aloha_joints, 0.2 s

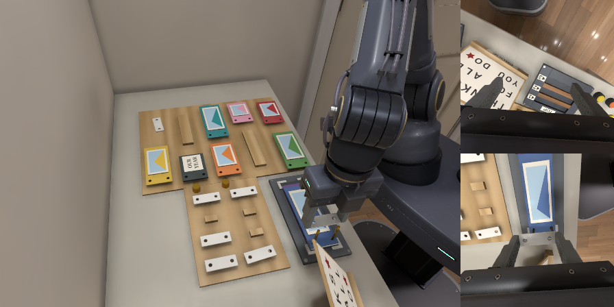R joints -15 26 9 104 -26 61 -29, 419 -99 85, 0 0 -100, -93 38 -1, 58. L joints -15 19 0 86 -20 81 19, 459 183 196, 0 0 -100, 0 100 0, 110. Torso joints 415. Base. Camera 747 60 551, -42 -58 -70, -83 56 3
[-0.258, 0.334, 0.004, 1.503, -0.344, 1.410, 0.335, 1.00, -0.265, 0.453, 0.163, 1.822, -0.456, 1.065, -0.506, 0.52, 0.415, 0.000, 0.000, 0.000]

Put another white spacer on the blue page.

[-0.258, 0.334, 0.004, 1.503, -0.344, 1.409, 0.335, 1.00, -0.285, 0.470, 0.169, 1.847, -0.466, 1.036, -0.482, 0.48, 0.415, 0.000, 0.000, 0.001]
